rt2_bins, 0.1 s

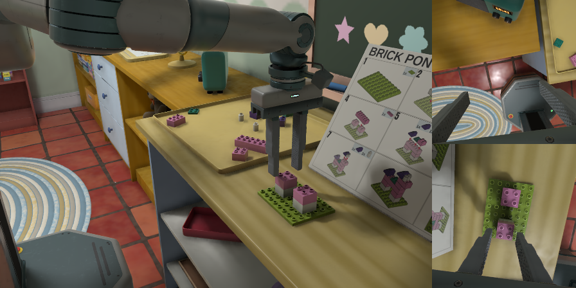R 540 -613 65, 0 0 -100, -100 -1 0, 43. L 489 183 317, 0 0 -100, 0 -100 0, 128. Base. Camera 133 -1222 442, 36 84 -41, 91 -41 -5

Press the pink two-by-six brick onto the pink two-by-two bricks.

0 132 145 132 128 128 137 169 128 128 128 128 128 128 0 128 128 128
